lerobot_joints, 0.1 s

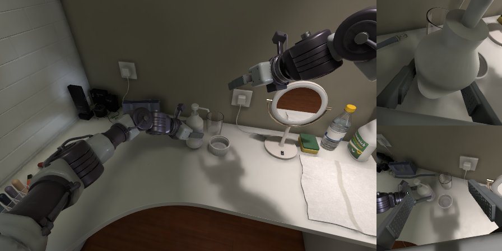R joints 91 22 -59 83 -72 -24 -74, 711 -20 370, 66 43 -62, 55 -84 0, 104. L joints 61 27 -56 53 -38 -5 -126, 784 154 83, 65 -48 -59, -59 -81 0, 70. Torso joints 686. Camera 141 22 648, 75 19 -63, 25 -97 0
{"right_j1.pos": 91.4, "right_j2.pos": 22.2, "right_j3.pos": -59.4, "right_j4.pos": 82.7, "right_j5.pos": -72.2, "right_j6.pos": -23.8, "right_j7.pos": -73.6, "right_grip.pos": 100, "left_j1.pos": 60.9, "left_j2.pos": 27.4, "left_j3.pos": -56.3, "left_j4.pos": 53.3, "left_j5.pos": -38.3, "left_j6.pos": -5.2, "left_j7.pos": -125.9, "left_grip.pos": 68, "t1.pos": 686.0}

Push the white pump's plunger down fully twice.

{"right_j1.pos": 91.6, "right_j2.pos": 22.8, "right_j3.pos": -59.1, "right_j4.pos": 83.9, "right_j5.pos": -73.2, "right_j6.pos": -23.3, "right_j7.pos": -72.6, "right_grip.pos": 100, "left_j1.pos": 60.3, "left_j2.pos": 26.9, "left_j3.pos": -56.8, "left_j4.pos": 52.0, "left_j5.pos": -37.0, "left_j6.pos": -4.3, "left_j7.pos": -126.8, "left_grip.pos": 58, "t1.pos": 686.2}
